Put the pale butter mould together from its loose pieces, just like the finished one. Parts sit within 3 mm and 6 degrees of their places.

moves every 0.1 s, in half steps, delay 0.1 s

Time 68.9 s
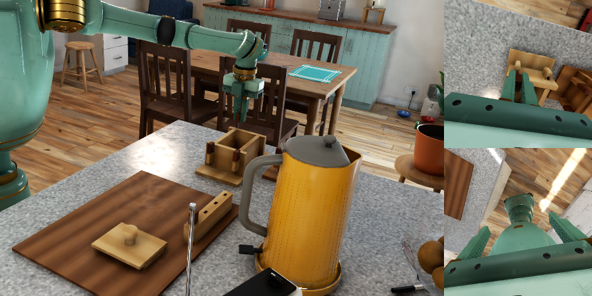C524 R346531456499600501402500480110e276492461 L522614552499600501588501453011e462560591

L498510498502500500500
L498522498
L498530500
L500530500500500498500
L498524500
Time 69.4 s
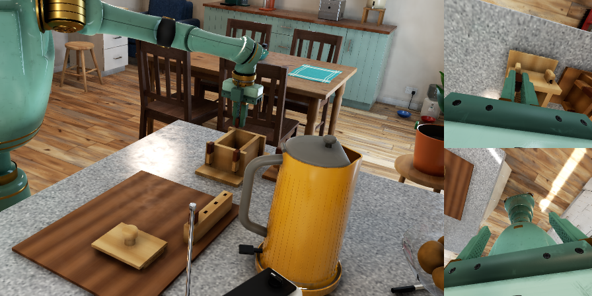C524 R346531456499600501402500480110e276492461 L521619552499600502588501453011e462561590

L498516500e498514498
L500512500
L500508500
hold
hold
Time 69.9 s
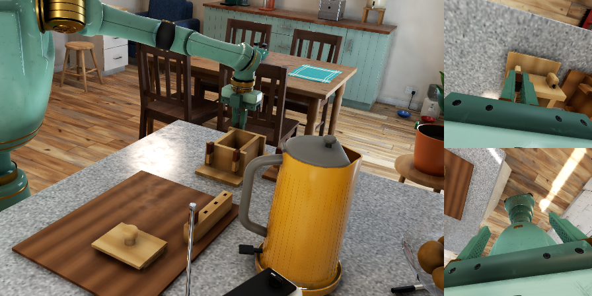C524 R346531456499600501402500480110e276492461 L521623552500600502588501453011e461563590

hold
L500500502500500500517
hold
hold
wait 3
L498472500
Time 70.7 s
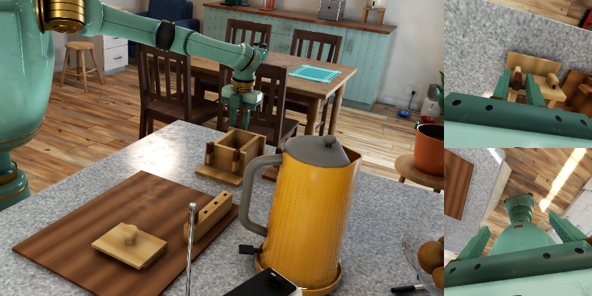C524 R346531456499600501402500480110e276492461 L522623552500600502588501453028e461563590

L497444496500504500500
L491428475500520500500e509478496
L487432450500538502500
L481458416500562502500
L475486395500582502503e531490456
